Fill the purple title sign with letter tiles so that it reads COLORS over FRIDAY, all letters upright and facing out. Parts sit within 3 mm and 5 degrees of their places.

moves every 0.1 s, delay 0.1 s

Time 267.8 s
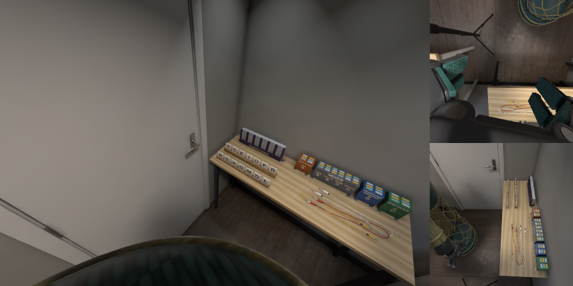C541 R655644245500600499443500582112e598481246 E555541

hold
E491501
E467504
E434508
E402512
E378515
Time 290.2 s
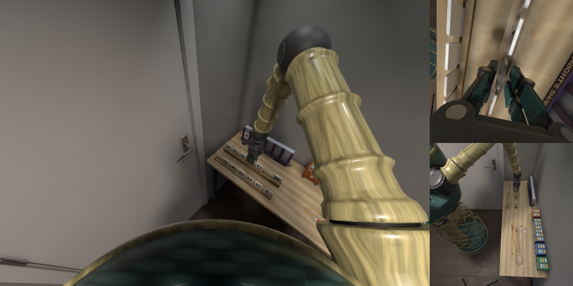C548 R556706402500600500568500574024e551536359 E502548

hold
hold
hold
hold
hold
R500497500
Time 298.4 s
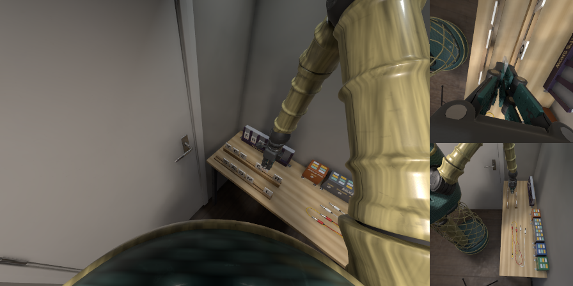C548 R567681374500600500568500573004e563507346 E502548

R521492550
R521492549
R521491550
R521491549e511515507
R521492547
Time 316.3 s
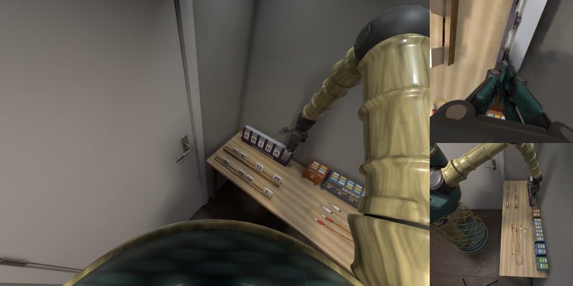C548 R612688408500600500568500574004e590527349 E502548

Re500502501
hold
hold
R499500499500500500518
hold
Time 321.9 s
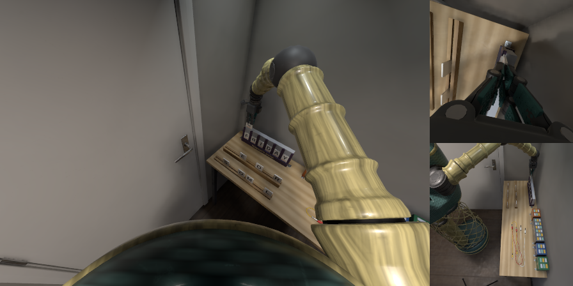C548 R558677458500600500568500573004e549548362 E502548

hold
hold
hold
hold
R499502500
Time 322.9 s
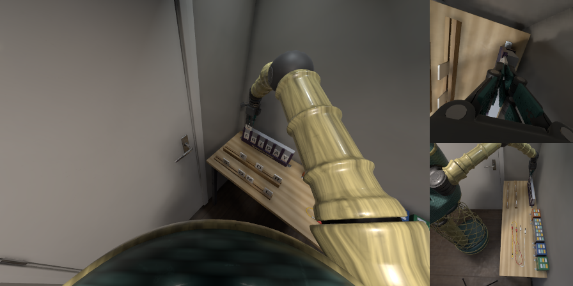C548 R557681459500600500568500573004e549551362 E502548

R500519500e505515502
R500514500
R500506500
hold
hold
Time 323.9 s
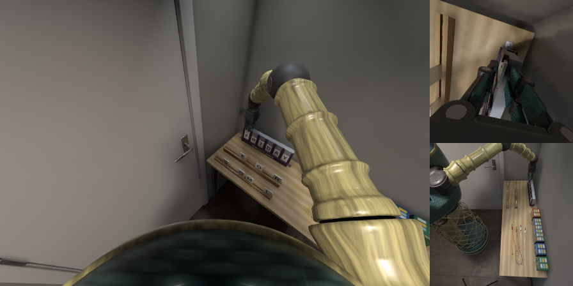C548 R557689459500600500568500573024e551558363 E502548

R499488499
R499479495
R495481480
R491492464
R488504455
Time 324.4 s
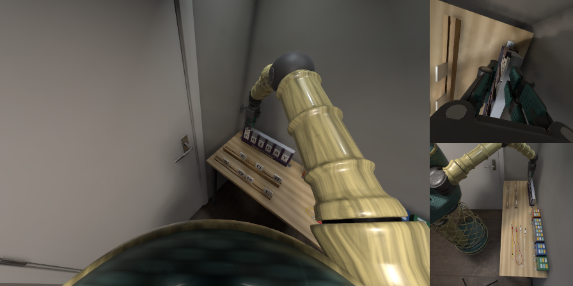C548 R557683457500600500568499573024e549549362 E502548

R488511452
R489514451
R489513451
R488513450e494483494
R488514450e495486495
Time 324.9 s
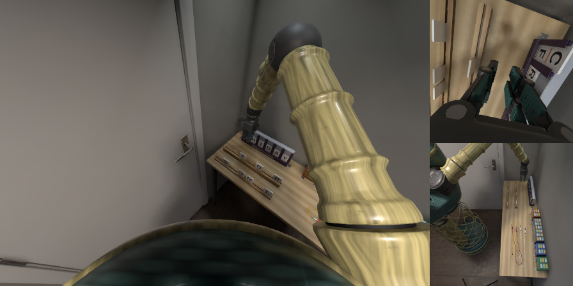C548 R550688429500600501568499573024e544534358 E502548

R489514452e494489496
R488514451e493491496
R488514451e493494497
R489514451e493494497
R489515453e494499499
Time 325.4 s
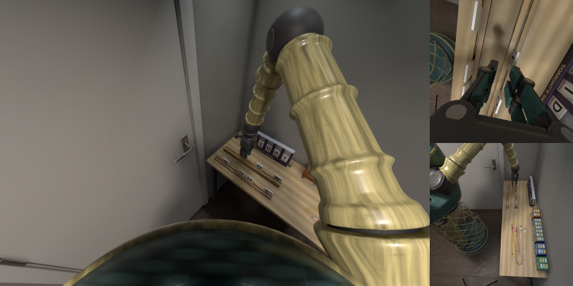C548 R544696402500600501568499574024e541527355 E502548

R490517459e495504501
R493522471e497514505
R496526483e498520507
R499522493e499519506
R500515498e501515505
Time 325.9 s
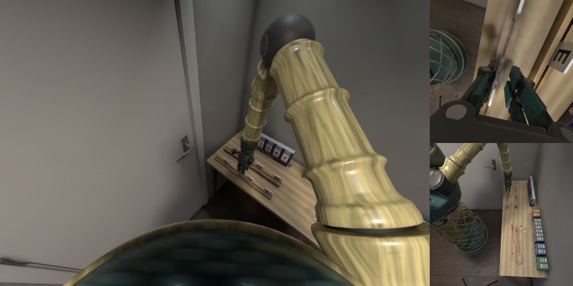C548 R539706384500600501568500574024e538532357 E502548

R500507501e502508503
Re500502501
hold
hold
R500499500500501500476
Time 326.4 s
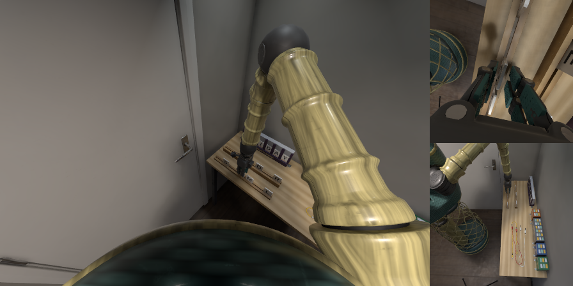C548 R539711384500600500568500574024e538536358 E502548

hold
hold
hold
R500498499
R500488499
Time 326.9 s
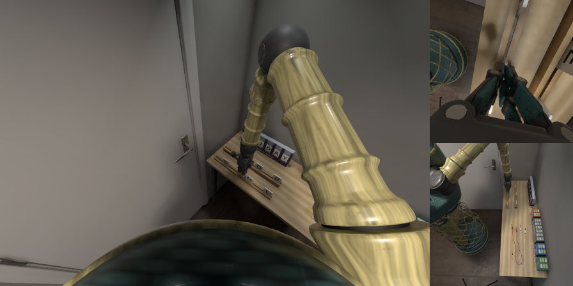C548 R539711384500600500568500573004e538536358 E502548

R499474500
R499461501
R501454502e501460484
R505453512e505461483
R510457524e507469486
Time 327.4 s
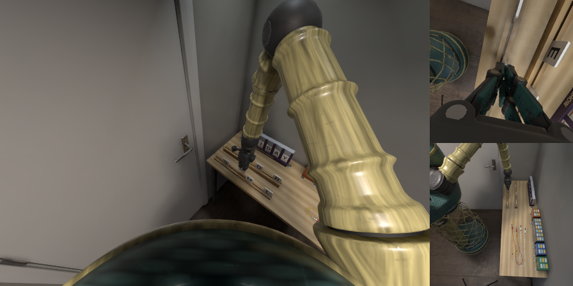C548 R539695384500600501568499573004e538522353 E502548

R516468536e510484493
R520478544e513497500
R521487548e514507504
R522490550e514512507
R522492550e514515508
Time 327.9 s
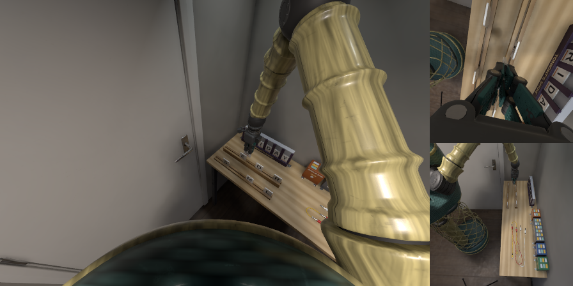C548 R548679403500600500568500573004e544514350 E502548

R522492550e514517509
R522492549e514519509
R522491549
R520492547
R519493544
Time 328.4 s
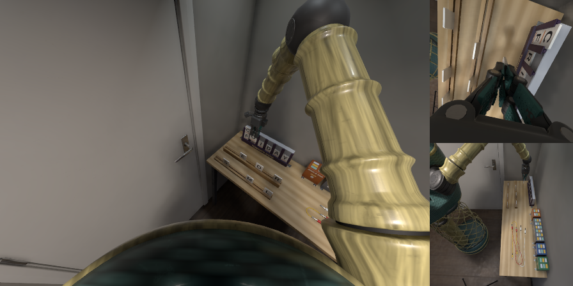C548 R560675430500600499568500573004e552525355 E502548

R516499537
R512505528
R507511516
R503511506
R500507500
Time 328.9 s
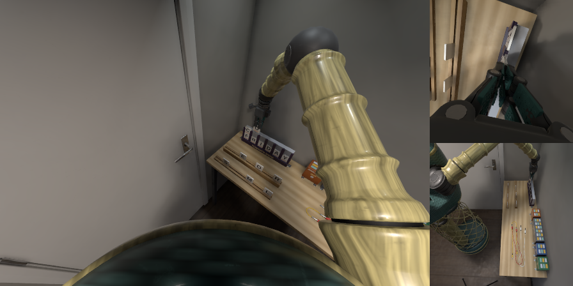C548 R568676448500600500568500573004e556538359 E502548

hold
hold
hold
R499503501
R499505502
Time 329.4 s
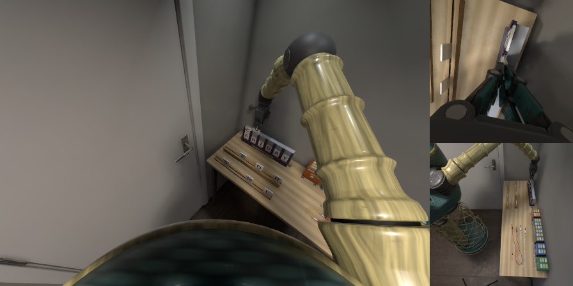C548 R569677448500600500568500573004e556539360 E502548

R499509501
R500512500
R500517499
R500523500
R500519501
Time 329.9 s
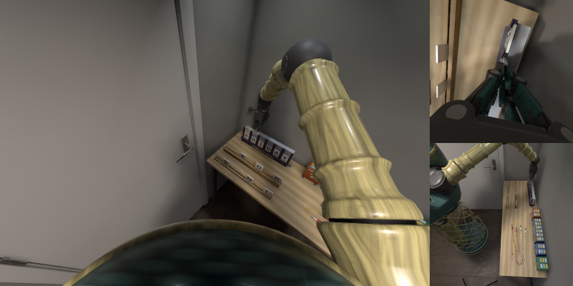C548 R568683449500600500568500573004e556544361 E502548

R500512500
R500505500
hold
hold
hold
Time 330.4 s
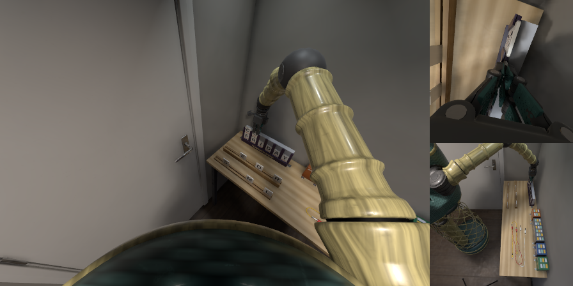C548 R568689449500600500568500573004e556549362 E502548

R500500500500500500518
hold
hold
hold
R499497499
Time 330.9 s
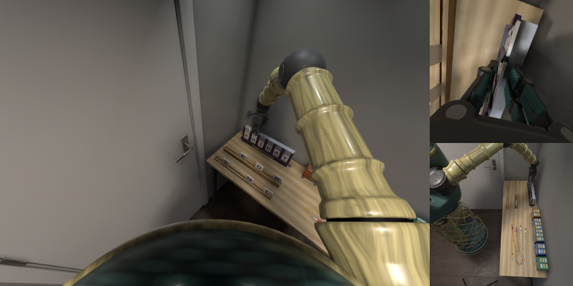C548 R568689449500600500568500573024e556549362 E502548

R500487498e503489498
R500477494e503477495
R501481477e502467492
R501492460e501464490
R502503450e503470491
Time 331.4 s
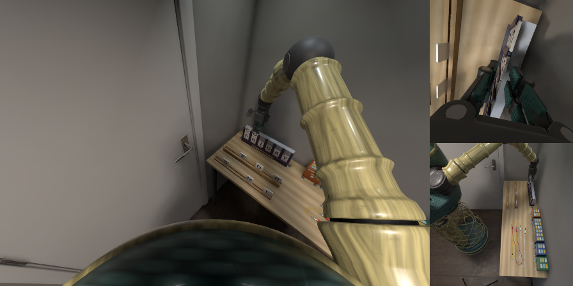C548 R568683446500600500568500573024e557540360 E502548

R503509447e504474491
R504513445e505479492
R504512445e506482493
R503512445e507485494
R503512445e508487494
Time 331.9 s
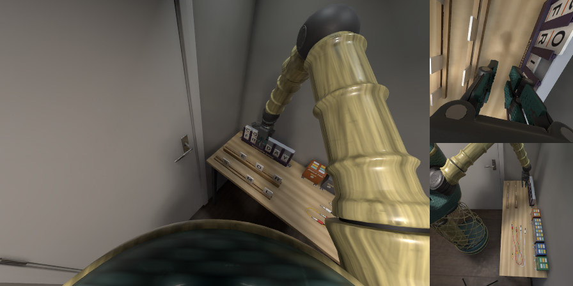C548 R570687416500600501568499573024e559526355 E502548

R503512446e509490495
R503512446e509493496
R503512445e510495497
R503512445e511498498
R503512445e512500499
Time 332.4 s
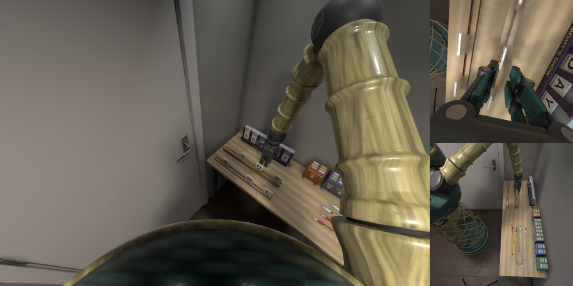C548 R571694386500600501568500573024e565521352 E502548

R503512446e512504500
R503513448499500499500
R503515452e514511502
R501521466e511519506
R501526481e506526509
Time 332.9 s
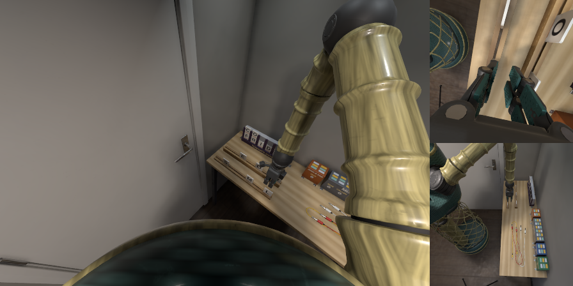C548 R573700360501600500568499573024e572523352 E502548

R500523492e501522509
R500516497
R499507499
hold
hold
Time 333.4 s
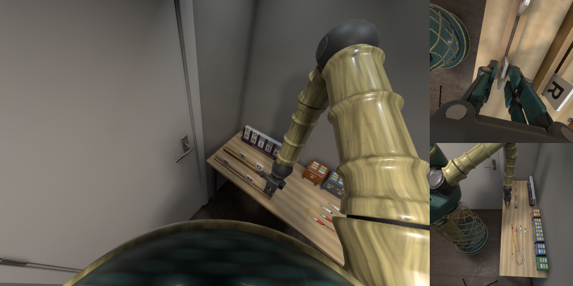C548 R573711352500600500568500573024e574533356 E502548

hold
R500500500500500500476
hold
hold
hold
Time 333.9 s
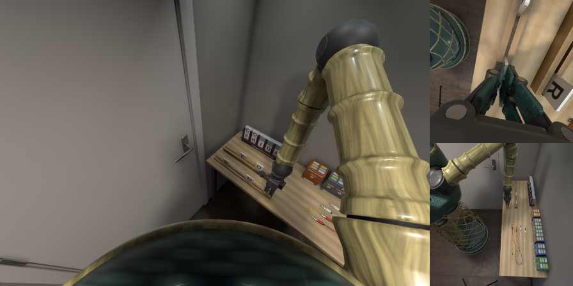C548 R573711352500600500568500573005e574533356 E502548

R500498500
R500487500
R499473500
R499460501
R499452504
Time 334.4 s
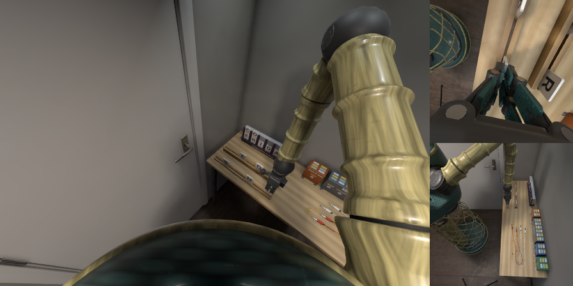C548 R573703352500600500568500573004e573528354 E502548

R500452515
R502457529
R503470542
R503481551
R503489555e495501501
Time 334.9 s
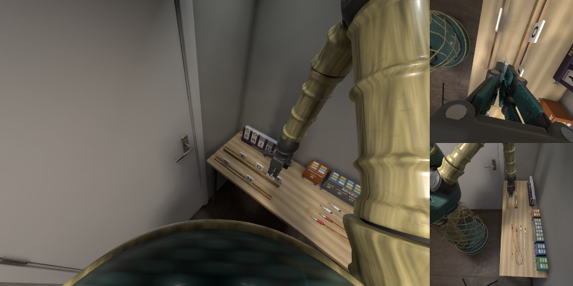C548 R574682366501600500568500573004e569507345 E502548

R503491557e498506503
R504492555e497508505
R504492555e496511507
R503493555e496514509
R503493555e496516509
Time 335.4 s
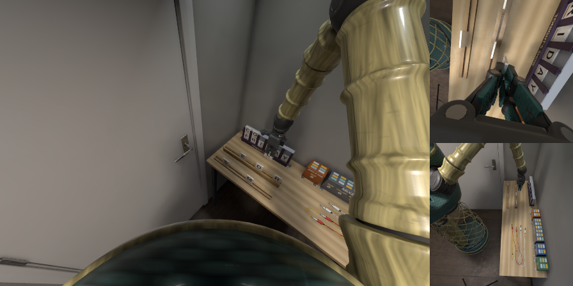C548 R576677394501600499568500573004e566510347 E502548

R503493555501499500500e497518510
R503493555e498520510
R503493553e498522511
R503494550e498523510
R503500542e499525510
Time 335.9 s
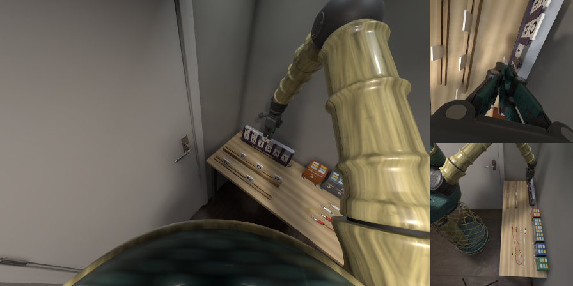C548 R578674426501600499568500574004e564521352 E502548

R502506531
R501510518
R500511506
R500508500
hold
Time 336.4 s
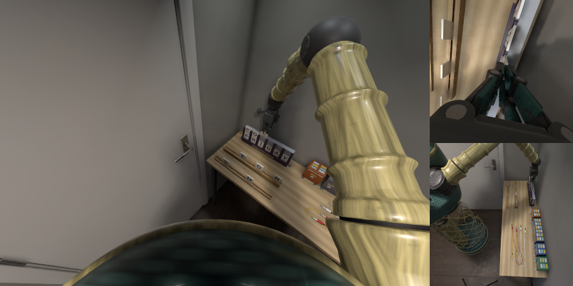C548 R579677438501600499568500574004e564532357 E502548

hold
R500502500
R500506500
R500510500
R499512500
R499516500
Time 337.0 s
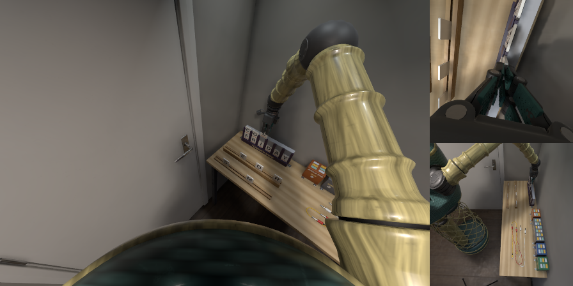C548 R579680438501600500568500574004e564534358 E502548

R500518500
R500516500
R500512500
R500506500
hold
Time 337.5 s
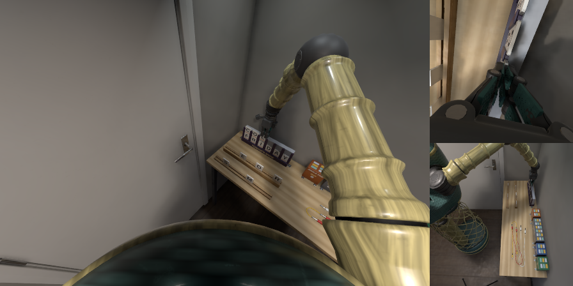C548 R579688438501600500568500574004e564541359 E502548

hold
R499500499500500500518
hold
hold
R500499500
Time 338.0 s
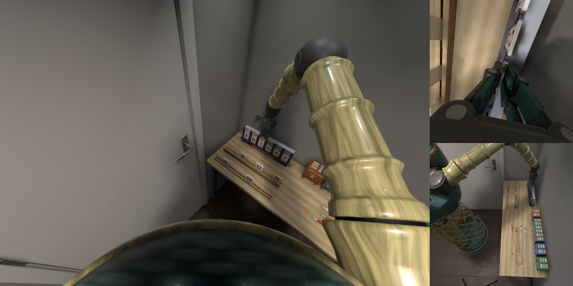C548 R579689438501600500568500574019e564542360 E502548

R500497500
R500488499
R499480496
R495483484
R491493469
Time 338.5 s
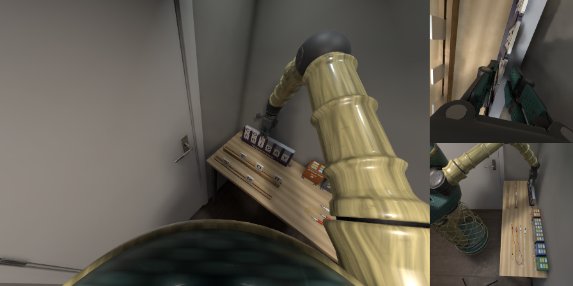C548 R579684437501600500568500574024e564537358 E502548

R489503460
R489511457e500483494
R489515456
R490515457
R489515457
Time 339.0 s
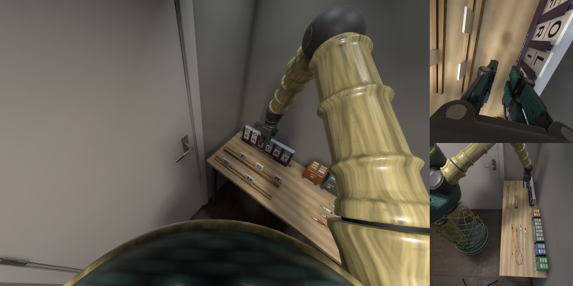C548 R574687417501600500568499574024e562527355 E502548

R488516456
R489517459
R491519464
R494523476
R497525487
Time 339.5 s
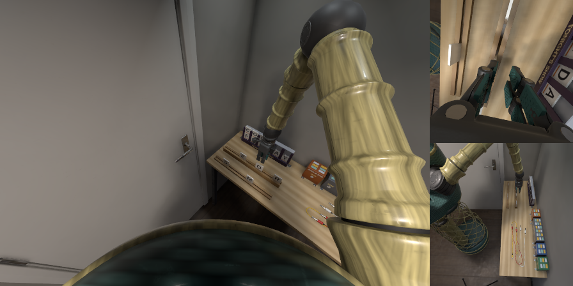C548 R568696395501600500568499574024e560525355 E502548

R499521495
R500513499
R500506500
hold
R499500500
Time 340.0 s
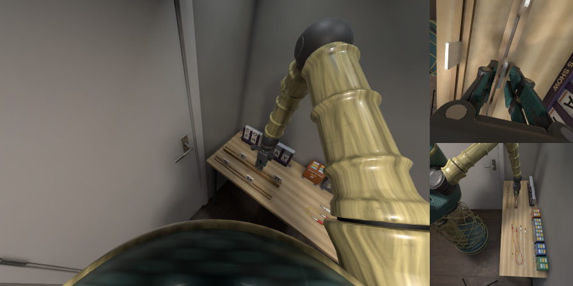C548 R567705391500600500568500574024e561533357 E502548

hold
hold
hold
R500499500500500500476
hold
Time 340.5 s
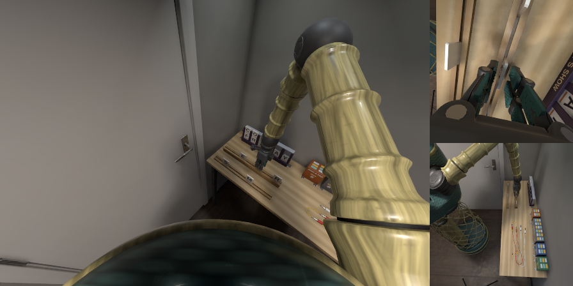C548 R567705391500600500568500574024e560533357 E502548

hold
hold
hold
hold
R500494500
R500483500
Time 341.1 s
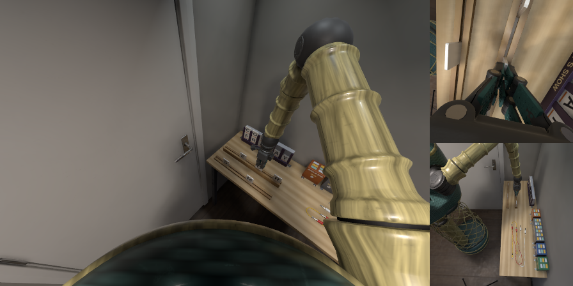C548 R567705391500600500568500574004e561533357 E502548

R500471501
R501462502e501467487
R505459508
R511460518
R516468527
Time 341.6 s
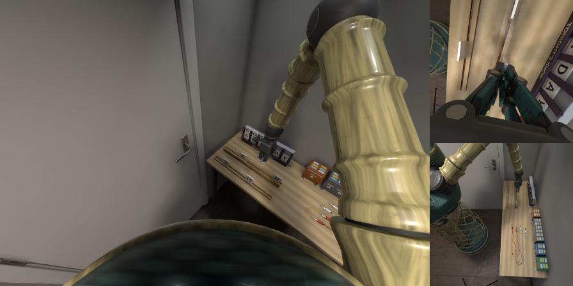C548 R569688394501600500568499574004e561519352 E502548

R521475535
R524482538
R525486539
R524488539e516511503
R523489538501500500500
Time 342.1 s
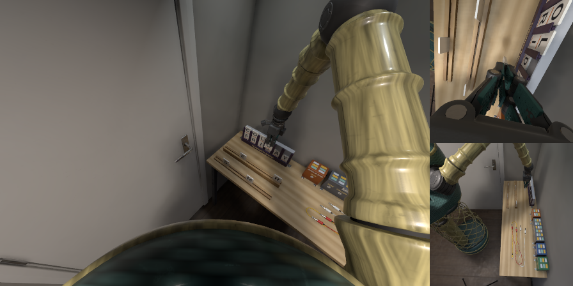C548 R581676413500600499568500574004e566517350 E502548

R520493533
R516501525
R511507517
R505510509
R501509502
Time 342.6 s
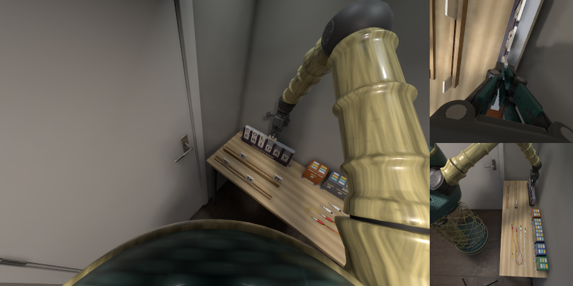C548 R590676427500600499568500574004e572525353 E502548

hold
hold
R499499500
hold
R500501500
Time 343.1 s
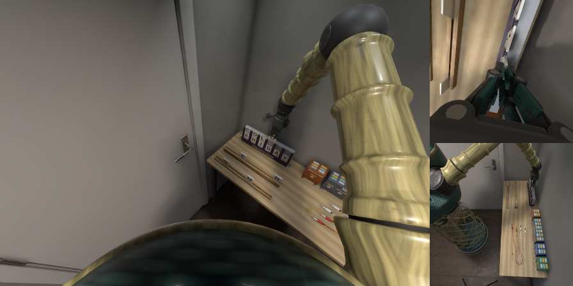C548 R590677428500600500568500574004e572527354 E502548

R500504500
R500507500
R500510500
R500514500
R499519500
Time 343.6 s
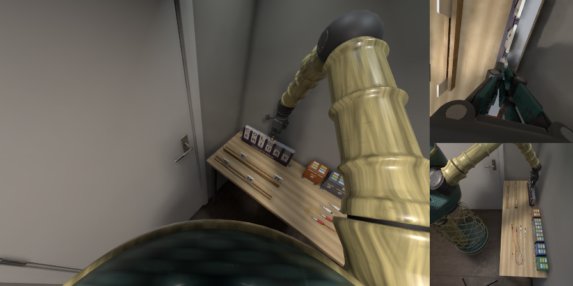C548 R590681428500600500568500574004e572529355 E502548

R499519500
R500515500
R500509500
hold
hold
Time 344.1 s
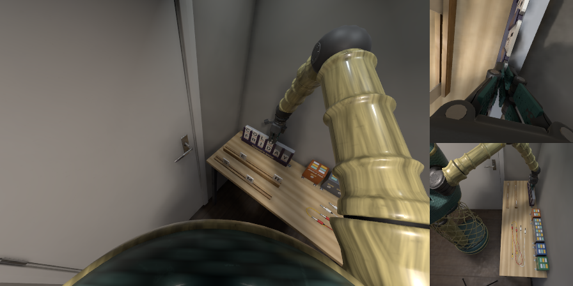C548 R590689428500600500568500574004e572536357 E502548

hold
R500499500500500500518
hold
hold
hold
R499493499
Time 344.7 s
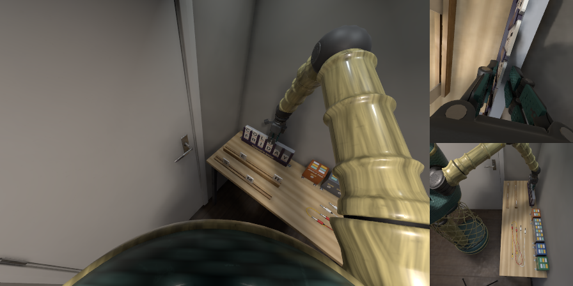C548 R590689428500600500568500574024e573536357 E502548

R499481497
R499479487
R500488469e505474490
R500500455e508477490
R500509450e508482491
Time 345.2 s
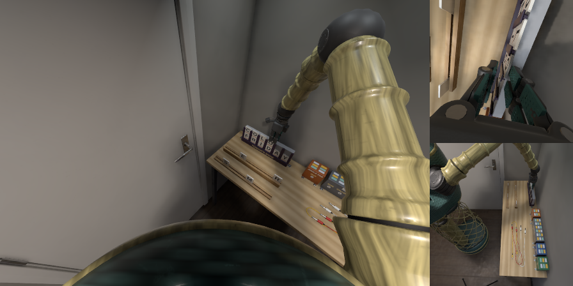C548 R590683422500600500568500574024e573527354 E502548

R500515447e507488493
R500515447e508490494
R500514448e509493495
R500514448e510496496
R500515449e511499497
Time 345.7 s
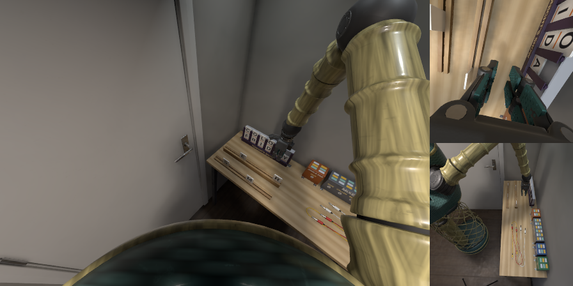C548 R590689396500600501568499574024e578520350 E502548

R500516451e512501498
R500520461e510510502
R500526475e507519507
R500525489e505521508
R499519496e503517506
